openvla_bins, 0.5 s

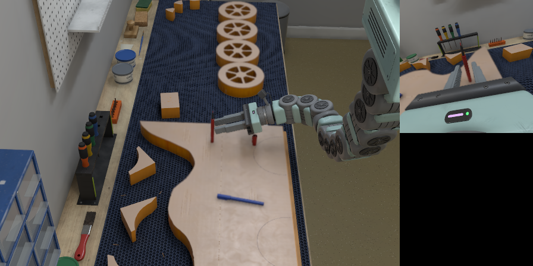R 62 -24 1812, -96 22 15, -3 -64 76, 32. Base. Camera 1269, 0 -77 -64

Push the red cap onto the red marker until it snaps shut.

184 130 126 128 152 99 88 128 128 128
